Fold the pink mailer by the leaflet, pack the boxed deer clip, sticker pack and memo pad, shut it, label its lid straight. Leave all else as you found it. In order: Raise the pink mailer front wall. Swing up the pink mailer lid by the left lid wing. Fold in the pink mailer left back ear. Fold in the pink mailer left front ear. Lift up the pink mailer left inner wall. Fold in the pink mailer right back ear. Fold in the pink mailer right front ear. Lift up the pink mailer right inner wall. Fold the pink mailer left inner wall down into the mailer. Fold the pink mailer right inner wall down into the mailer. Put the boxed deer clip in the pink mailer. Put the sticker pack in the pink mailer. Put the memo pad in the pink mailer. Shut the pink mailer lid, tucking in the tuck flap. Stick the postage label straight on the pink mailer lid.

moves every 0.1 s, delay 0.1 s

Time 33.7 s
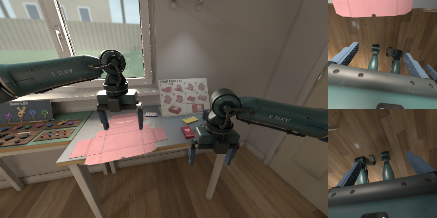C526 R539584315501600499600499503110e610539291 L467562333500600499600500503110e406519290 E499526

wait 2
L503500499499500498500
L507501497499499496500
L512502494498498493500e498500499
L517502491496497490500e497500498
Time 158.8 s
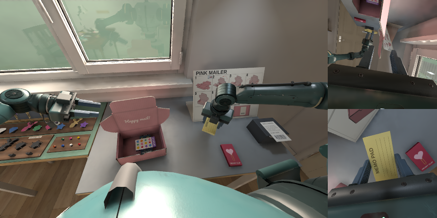C545 R555613335509598519590500457058e617538297 L439582328589541522477497597040e374556242 E485545

R435498487499468500500e461495538
R435499487500470500500e454497537
R435500487500474500500
R435501487500479501500
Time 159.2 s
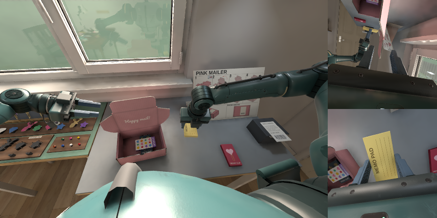C545 R528611329500598521600500502058e600536312 L439582328589541522477497597040e374556242 E485545

R436502487500487501500
R437502488e438502522
R437503489500499500500e434504517
R439506490e436507510
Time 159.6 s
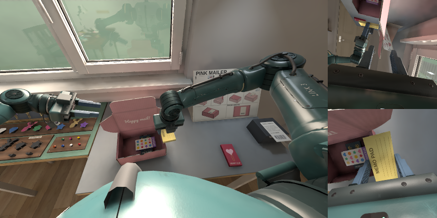C545 R498612323496598520597500522058e568538325 L439582328589541522477497597040e374556242 E485545

R450513493e449511504
R463517496500500501500
R481512499
hold
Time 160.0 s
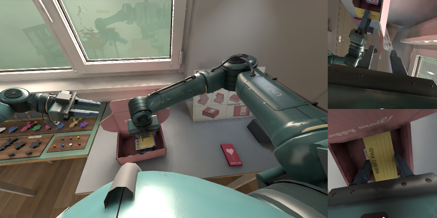C545 R480616320496598520597499522058e552541326 L439581328589541522477497597040e374556242 E485545

hold
hold
hold
hold
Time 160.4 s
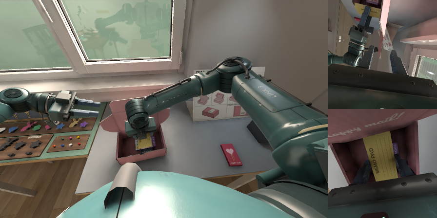C545 R478617320495598520597500523058e551542326 L439581328589541522477497597040e374556242 E485545

R500511500
R500522500
R500527500
R500525500
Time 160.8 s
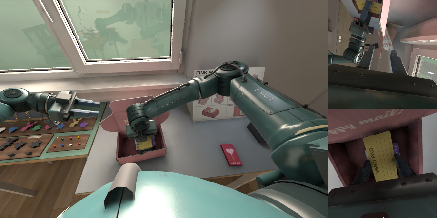C545 R478623320495598520597500522058e550545326 L439581328589541522477497597040e374556242 E485545

R500520500
R500514499500500500517
R500507500
hold
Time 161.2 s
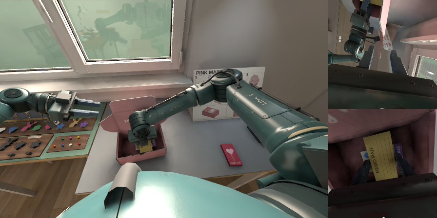C545 R478631320495598520597500523067e549550325 L439581328589541522477497597040e374556242 E485545

hold
hold
hold
R501474499500499500497e503483502
R503449499500497500500e510466504
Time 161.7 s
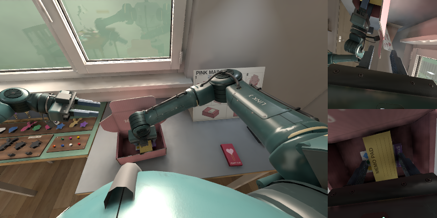C545 R478631320496598520597500523073e549550325 L439581328589541522477497597040e374556242 E485545

R509438501499490499497e519461504
R517442503498481498500e528464500
R525445507498472497497e539466498
R530450510498465497500
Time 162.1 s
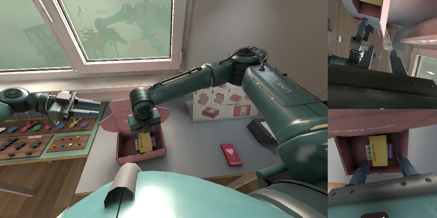C545 R483605321493598518591499542066e557535326 L439581328589541522477497597040e374555242 E485545

R530461515498460499497
R528475520499458500500
R525485525501458502497
R524490527502458503500
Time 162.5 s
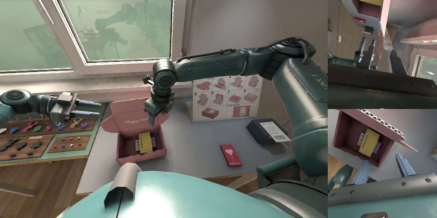C545 R495592328485598510553499585060e576530323 L439583328589541522477497597040e374556242 E485545

R523493528502458504497
R522495527501459504500
R519496523501464503497
R515497518502472503500
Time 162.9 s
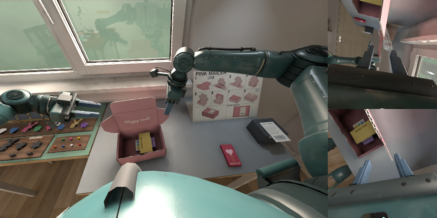C545 R505589340476597500497499600054e590533318 L439582328589541522477497597040e374556242 E485545

R509498509501484502497
R503499503e501497499
R500500500500499500497
R499500500
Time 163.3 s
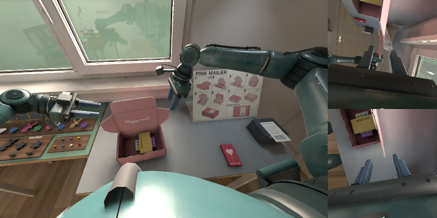C545 R508588343474596496477498597048e592534317 L439582328589541522477497597040e374556242 E485545

R500500500500500499497
hold
R500500500501500500497
hold
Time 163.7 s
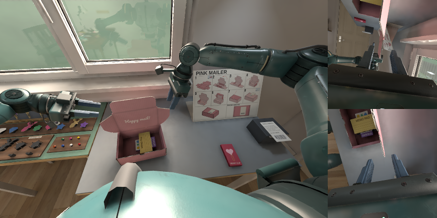C545 R508588343474597496477498597042e592533317 L439582328589541522477497597040e374556242 E485545

R500500500500500500497
hold
R499500500500500500497
R499500501 L499500501 B498500500
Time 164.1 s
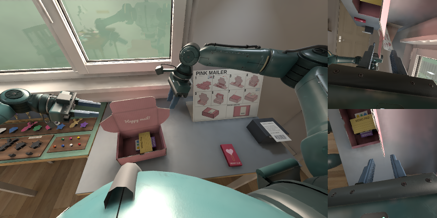C545 R508588343474597496477498597036e592533317 L439582328589541522477497597040e374556242 E485545

R499500503 L499500503 B496500500
R499500505 L499499506 B494500500
R499500507 L498499508 B493500500
R498500510 L497500510 B491500500
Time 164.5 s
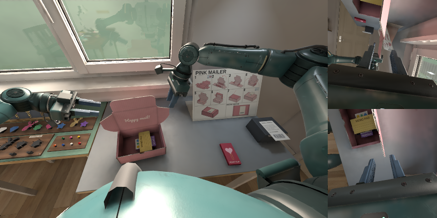C545 R507588345474597496477498597036e591533318 L438582330589541522477497597040e374556244 E485545

R498500511 L498500511 B488501500
R497500512 L497500512 B487501500
R497500513 L496500513 B486501500
R497500515 L496500515 B485500500
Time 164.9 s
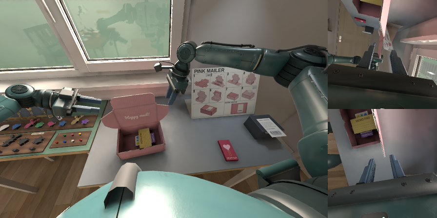C545 R506588350474597496477498597036e589534320 L437582335589541522477497597040e376557248 E485545

R497500516 L497500516 B484500500
R497499515 L497499516 B484500500
R496500515 L497500515 B484501500
R496500515 L496500515 B485501500
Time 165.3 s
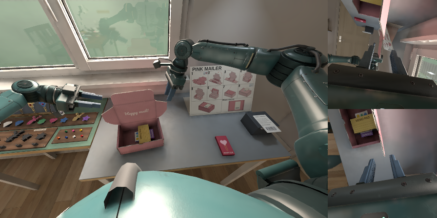C545 R505588356474597496477498597036e585534321 L436582341589541522477497597040e379557254 E485545

R497500515 L496500514 B485501500
R497500513 L497500513 B486500501
R498500512 L498500512 B488500501
R497500510 L498500510 B490500500
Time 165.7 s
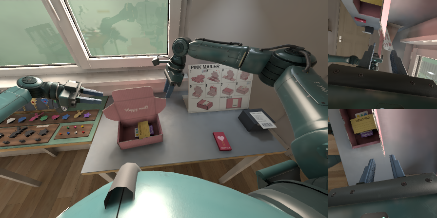C545 R503588362474597496477497597036e581535323 L434582347589541522477497597040e382557260 E485545

R498501508 L498500509 B491501500
R499500506e496498501 L498500506 B493501500
R499500504e496495501 L499500504 B496500500
Re497496501 B498500500
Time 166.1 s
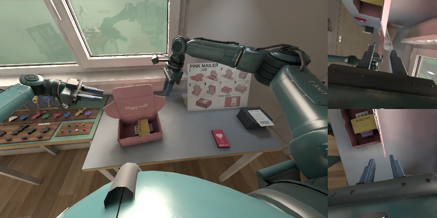C545 R503587366474597497477497597036e578535323 L433581350589541522477497597040e385557263 E485545

hold
R500499501
R500499500
hold
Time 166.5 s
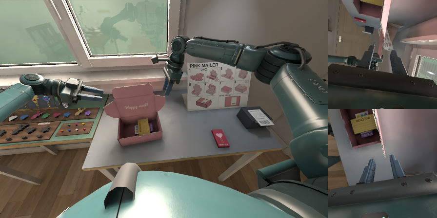C545 R502587366474597497477497597036e577533323 L433581351589541522477497597040e385557263 E485545

hold
hold
R497513500500501500500 L513500504
R493526499 L526501507
R493529499500501500500 L533501508
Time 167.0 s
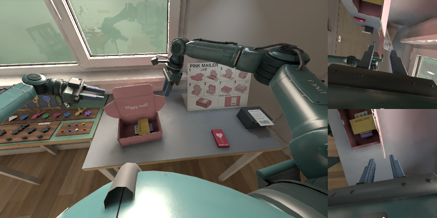C545 R502591366474597497478497597036e577534323 L437581352589541522477497597040e385557264 E485545

R494521500500501500493 L531501508
R497511500 L527500506
R499504500501500500493 L521500505500500500493
L512500502
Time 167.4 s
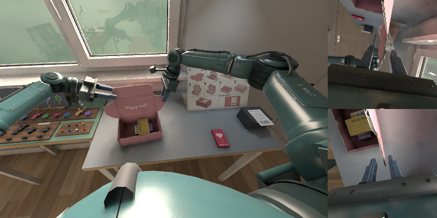C545 R500598366474597497479497598025e575539324 L449582354589541522477497597040e389559267 E485545

R500500499500500500493
R500500500 L499500500500500500493
R500500500500500500493
L500500500500500500493
